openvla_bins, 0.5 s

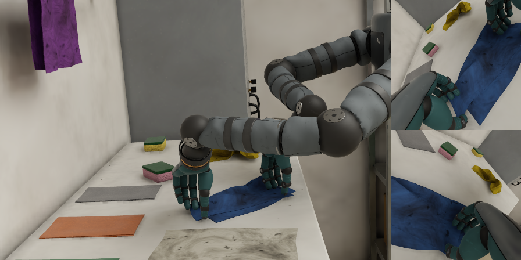R 192 133 1224, 4 98 19, -47 -15 87, 37, tips 15 21 124, 21 73 125, 4 73 125, -13 73 122, -28 75 110. L 14 167 1118, 7 97 23, 16 22 -96, 39, tips 15 -20 124, 21 -74 125, 4 -74 125, -13 -75 122, -27 -76 109. Camera 401, -8 -98 -19

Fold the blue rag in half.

130 133 129 128 130 128 105 128 128 128 128 128 128 128 128 128 128 128 128 128 128 128 129 132 128 124 129 127 107 128 128 128 128 128 128 127 128 128 128 128 128 128 128 128
